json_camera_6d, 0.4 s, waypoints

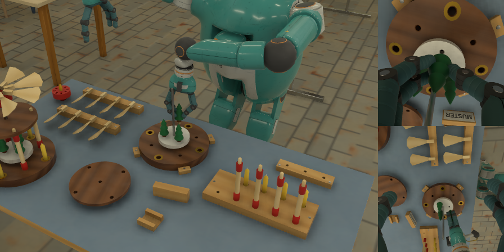R -287 -310 1385, 4 81 58, 49 -52 70, 115, tips 0 -67 146, 12 65 146, -12 65 147. L -31 -44 1455, -10 83 55, 94 25 -22, 13, tips 0 15 145, 12 -15 146, -12 -15 146. Base. Camera 1709, 0 -81 -59
{"right": {"position": [-0.287, -0.310, 1.385], "rotation": [-0.870, -0.260, 0.419, 0.492, -0.518, 0.699], "gripper": 0.115, "thumb": [0.000, -0.067, 0.146], "index": [0.012, 0.065, 0.146], "middle": [-0.012, 0.065, 0.147]}, "left": {"position": [-0.031, -0.044, 1.455], "rotation": [0.316, -0.495, 0.809, 0.944, 0.251, -0.215], "gripper": 0.013, "thumb": [0.000, 0.015, 0.145], "index": [0.012, -0.015, 0.146], "middle": [-0.012, -0.015, 0.146]}, "base": [0.000, 0.000, 0.000]}

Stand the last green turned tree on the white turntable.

{"right": {"position": [-0.288, -0.310, 1.385], "rotation": [-0.869, -0.260, 0.420, 0.493, -0.518, 0.699], "gripper": 0.116, "thumb": [0.000, -0.068, 0.146], "index": [0.012, 0.065, 0.146], "middle": [-0.012, 0.065, 0.146]}, "left": {"position": [-0.030, -0.042, 1.457], "rotation": [0.313, -0.494, 0.811, 0.944, 0.252, -0.211], "gripper": 0.000, "thumb": [0.000, 0.003, 0.139], "index": [0.012, -0.003, 0.141], "middle": [-0.012, -0.005, 0.142]}, "base": [0.000, 0.000, 0.000]}
